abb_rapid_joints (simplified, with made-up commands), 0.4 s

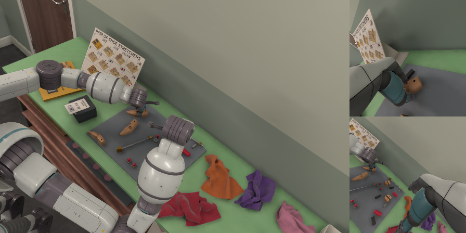R joints 31 68 55 109 78 -110 1, 465 -672 359, 0 0 -100, 100 0 0, 119, tips 21 -14 152, 30 130 154, 6 130 155. L joints 113 -13 -93 62 -129 98 -69, 780 -304 35, -2 -2 -100, -81 -59 2, 9, tips 22 -36 153, 24 -76 155, 9 -54 91. Torso joints 384. Base. Camera -226 -877 1303, 64 22 -74, 46 -88 13
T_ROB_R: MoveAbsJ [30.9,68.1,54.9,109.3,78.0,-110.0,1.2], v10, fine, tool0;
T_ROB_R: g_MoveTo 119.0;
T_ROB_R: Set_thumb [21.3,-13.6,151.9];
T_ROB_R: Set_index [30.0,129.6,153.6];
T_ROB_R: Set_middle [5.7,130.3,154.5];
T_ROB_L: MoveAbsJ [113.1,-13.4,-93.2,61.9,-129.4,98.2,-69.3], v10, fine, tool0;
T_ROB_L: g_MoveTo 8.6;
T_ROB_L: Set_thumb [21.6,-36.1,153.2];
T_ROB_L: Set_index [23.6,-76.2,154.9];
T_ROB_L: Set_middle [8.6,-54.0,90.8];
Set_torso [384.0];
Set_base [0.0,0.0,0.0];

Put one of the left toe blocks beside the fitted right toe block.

T_ROB_L: MoveAbsJ [113.7,-13.3,-92.9,62.1,-129.1,98.6,-69.4], v20, fine, tool0;
T_ROB_L: g_MoveTo 0.0;
T_ROB_L: Set_thumb [23.6,-58.2,147.0];
T_ROB_L: Set_index [27.5,-55.1,147.7];
T_ROB_L: Set_middle [8.6,-54.1,84.6];
